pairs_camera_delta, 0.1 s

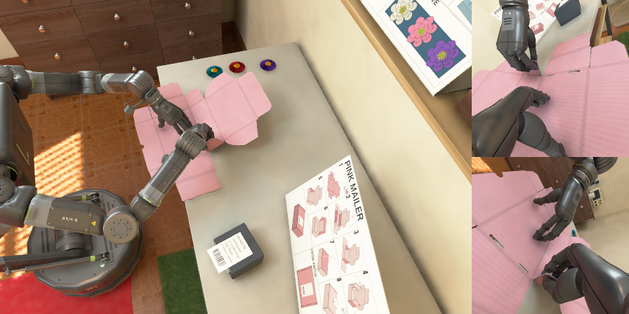R -112 -42 1226, 38 36 85, -37 -79 49, 0, tips 17 39 122, 24 51 124, 3 52 124, -13 52 122, -27 51 109. L -241 -98 1311, 4 54 84, -87 -39 30, 96, tips 15 16 120, 21 -105 124, 4 -106 125, -12 -107 122, -28 -105 102. Base. Camera 1878, 1 -53 -85

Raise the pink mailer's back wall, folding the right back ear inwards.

R: position x=-7 y=+4 z=+2 rotation rx=+2.7 ry=+5.8 rz=-3.6 thumb thumb_x=+3 thumb_y=+27 thumb_z=-14 index index_x=-5 index_y=-16 index_z=-8 middle middle_x=+1 middle_y=-7 middle_z=-4 ring ring_x=+0 ring_y=-3 ring_z=-1 little little_x=+1 little_y=-1 little_z=+0 | L: position x=-3 y=+6 z=+14 rotation rx=+1.2 ry=-2.6 rz=+1.5 grip=-4 thumb thumb_x=-1 thumb_y=+0 thumb_z=+0 index index_x=+0 index_y=+0 index_z=+0 middle middle_x=+0 middle_y=+9 middle_z=+3 ring ring_x=+0 ring_y=+0 ring_z=+0 | base forward=+0 left=+0 turn_left=+0.0
